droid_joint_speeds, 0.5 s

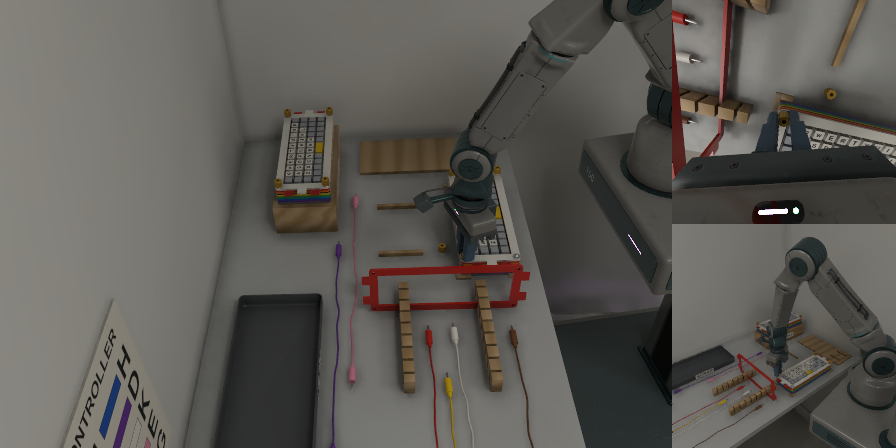R joints -30 36 -26 127 37 24 144, 451 58 61, 0 -1 -100, 19 -98 1, 14. Torso joints 552. Base. Camera 739 930 980, -4 -73 -68, -99 12 -7

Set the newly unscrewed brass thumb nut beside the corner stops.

[0.38, -0.07, 0.44, 0.00, -0.62, -0.11, -1.41, 1.00, 0.000, 0.000, 0.000, 0.000]
